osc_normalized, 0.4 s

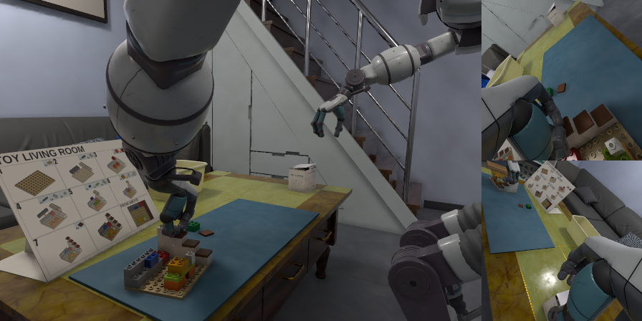R 542 -459 276, 0 0 -100, 70 71 0, 50, tips 22 23 153, 30 93 155, 6 93 154. L 627 363 75, 16 5 -99, -30 95 0, 0, tips 25 -47 131, 28 -67 131, 9 -54 81. Camera 105 865 369, 55 -82 -16, -83 -56 1

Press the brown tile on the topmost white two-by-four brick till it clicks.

[0.001, 0.002, 0.000, 0.000, 0.000, 0.000, 0.17, 0.000, 0.000, 0.000, 0.000, 0.000, 0.000, 0.000, 0.000, 0.000, 0.041, -0.114, 0.202, 0.011, 0.032, -0.087, 0.87, -0.003, 0.053, 0.006, -0.009, -0.058, 0.007, -0.004, 0.004, 0.042]
